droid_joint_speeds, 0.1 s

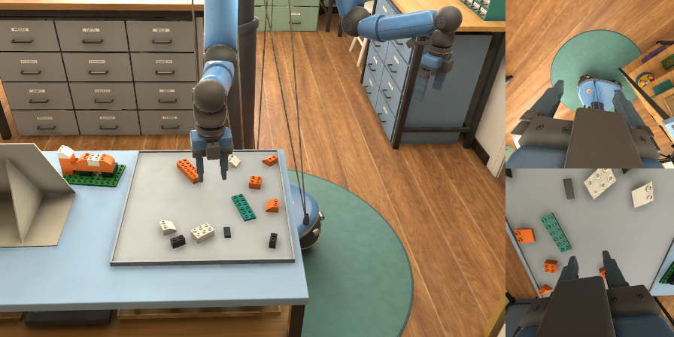R joints 43 14 94 0 -108 -13, 397 -516 959, -1 0 -100, -51 -86 1, 47. L joints 0 21 92 0 -113 0, 551 217 1007, 0 0 -100, 0 -100 0, 94. Torso joints 794. Base. Camera 1158 -1092 1698, -58 55 -60, 67 74 2

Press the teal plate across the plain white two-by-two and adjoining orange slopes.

[-0.45, 0.17, -0.40, 0.01, 0.25, -0.11, 0.50, 0.00, 0.00, 0.01, 0.00, 0.00, 0.00, 0.00, 0.000, 0.000, 0.000, 0.00]
